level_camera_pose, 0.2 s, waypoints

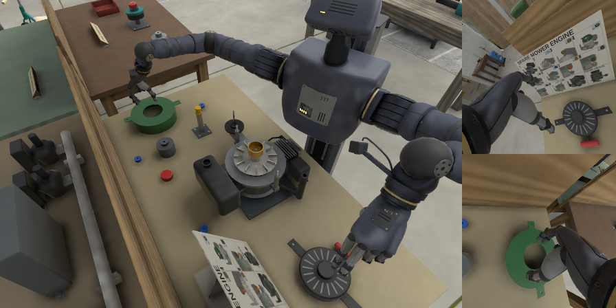R -395 731 935, 24 97 -6, -95 25 19, 75, tips 15 2 124, 24 92 125, 6 92 125, -10 40 66, -21 39 60. L 226 566 223, 0 100 0, 67 0 74, 96, tips 15 12 123, 23 -106 124, 6 -106 125, -10 -40 66, -21 -39 60. Base. Camera 1639, -3 76 65, 100 4 0
R401683484524597494405525519075t500500500i500500500m500500500r500500500l500500500 L557641306500600500567500574096t500500500i500500500m500500500r500500500l500500500 B500500500

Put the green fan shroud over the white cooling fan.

R392686492525597493407526525075m500499499 Li499500500r500500499
